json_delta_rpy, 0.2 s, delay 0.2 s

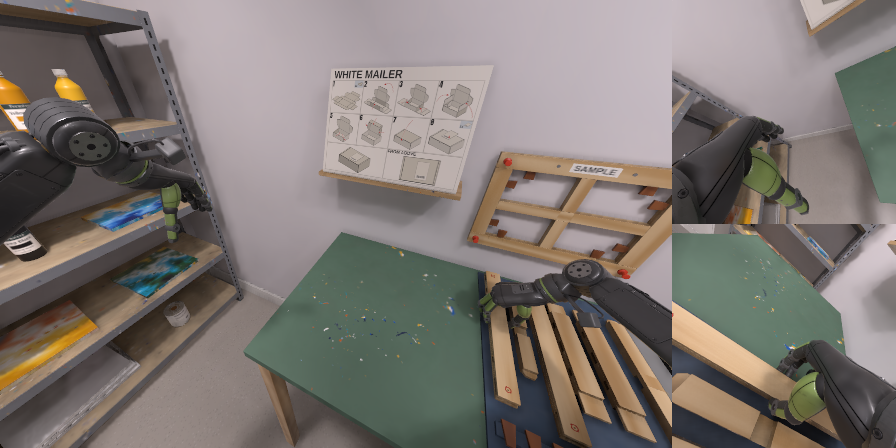R 505 -420 35, 0 0 -100, 40 92 0, 35, tips 15 18 124, 24 67 125, 7 68 125, -10 40 62, -21 40 56. L 502 329 338, 1 0 -100, -100 0 -1, 96, tips 15 12 123, 21 -106 124, 4 -106 125, -13 -107 122, -28 -104 102. Base. Camera 112 3 588, 84 4 -54, 5 -100 0

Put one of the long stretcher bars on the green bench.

{"right": {"position": {"x": -7.7, "y": 18.3, "z": 17.1}, "rotation": {"roll": 0.0, "pitch": 0.1, "yaw": -4.3}, "grip": 0.21, "ring": {"ring_x": 0.0, "ring_y": 0.0, "ring_z": -1.1}, "little": {"little_x": -0.4, "little_y": -0.2, "little_z": -1.5}}}
